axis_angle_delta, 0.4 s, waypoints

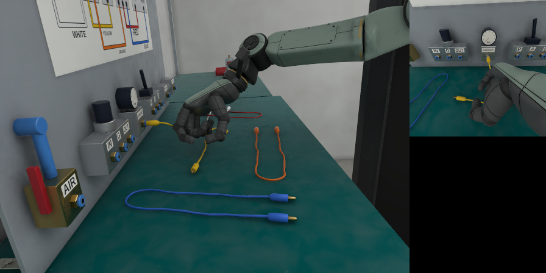R 324 -316 37, 48 32 -81, 48 -88 -7, 12, tips 22 34 129, 23 79 130, 8 52 89, -13 48 79. Base. Camera 721 157 280, -62 -71 -34, -73 68 -8

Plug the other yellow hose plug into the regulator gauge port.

position: 4.2 2.8 -3.5; rotation: -0.41 0.74 0.53 13.4; thumb: 0.0 0.0 -0.1; index: 0.0 0.0 0.0; middle: 0.0 0.0 -0.1; ring: 0.0 0.0 0.0
base: 0.0 0.0 0.0
